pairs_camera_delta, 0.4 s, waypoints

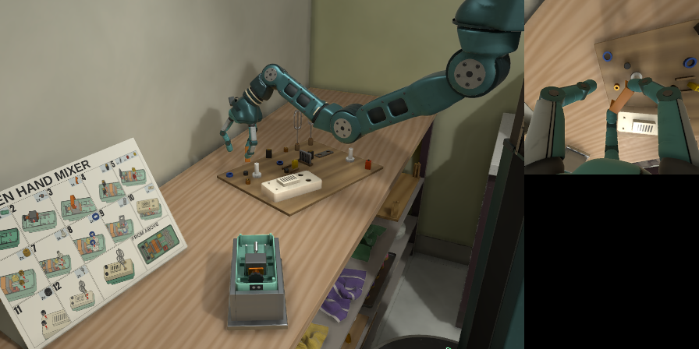R -62 -79 1466, -12 89 44, 99 11 6, 56, tips 0 -35 153, 32 18 153, -32 19 153. Base. Camera 702, -1 -89 -45

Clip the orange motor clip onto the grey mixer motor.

position x=+1 y=+35 z=-100 rotation rx=-0.3 ry=-11.6 rz=-7.2 grip=-15 thumb thumb_x=+0 thumb_y=+0 thumb_z=+0 index index_x=-10 index_y=-6 index_z=-3 middle middle_x=+10 middle_y=-6 middle_z=-3 | base forward=+0 left=+0 turn_left=+0.0
